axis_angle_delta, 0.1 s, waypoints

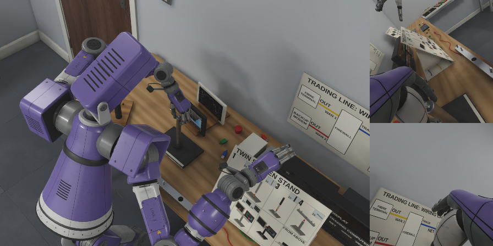R 354 -554 1147, 79 -22 -57, 47 -40 79, 96, tips 15 -12 123, 21 106 124, 4 106 125, -12 107 122. L 432 -102 984, 0 1 -100, 17 99 1, 27, tips 15 -26 124, 24 -68 125, 7 -67 125, -10 -40 66. Base. Camera -533 -695 2320, 55 32 -77, 54 -84 3

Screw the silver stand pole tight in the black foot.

right position: -0.1 0.0 0.1; rotation: -0.70 -0.24 0.68 0.4; thumb: 0.0 0.0 0.0; index: 0.0 0.0 0.0; middle: 0.0 0.0 0.0; ring: 0.0 0.0 0.0
left position: -0.2 0.0 0.1; rotation: -0.01 0.01 1.00 33.5; gripper: 2.6; thumb: 0.0 -0.1 0.0; middle: 0.0 0.1 0.0; ring: 0.0 0.0 -0.1
base: 0.0 0.0 0.0
